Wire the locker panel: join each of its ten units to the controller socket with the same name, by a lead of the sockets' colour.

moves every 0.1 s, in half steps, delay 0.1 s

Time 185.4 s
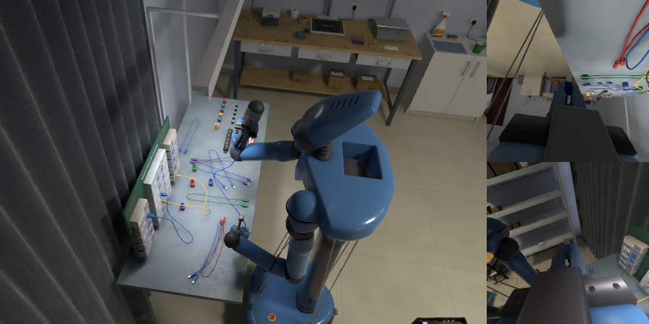C545 R507762533466522409407508537015e512827594 L520891517527566570411490544014e576874449

R480580579506522479500 L440398466513502542500
R479576575502522480500 L435400463509500545500
R475572570498524480500 L430404461506498546500
R472572567496526478500 L427406457502496549500
R468570562496524478500 L422410455499492551500
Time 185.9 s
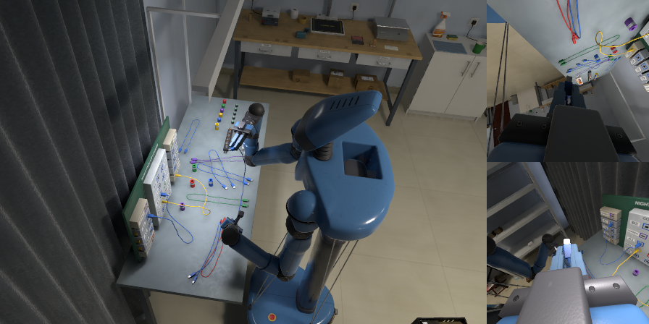C545 R501784554453532418420523555015e531845600 L503863508502564577424451543014e564874452

R464568555494524479500 L419412453497490551500
R456568549492526480500 L417412452495488552500
R450568542490526480500 L414414451492488550500
R439568535490526482500 L411418454490488549500
R427566528491528484500 L406422457487488548500
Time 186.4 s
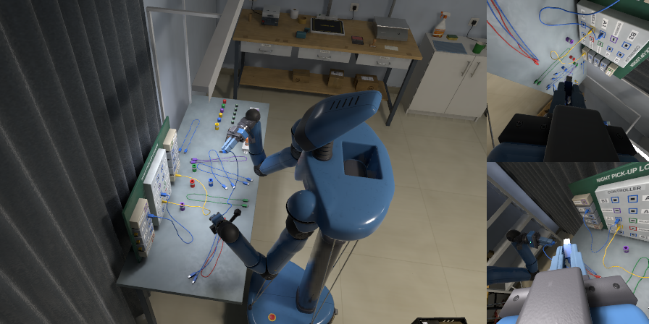C545 R488805570441537428444544570015e545859591 L478836494461558572455420540014e540869451

R414564520494530487500 L399430462485488546500
R402562513499532490500 L394440467480488546500
R393560505504532493500 L394458480475492541500
R391558499507532496500 L395478492471496534500
R396566496512532498500 L402512502464498527500
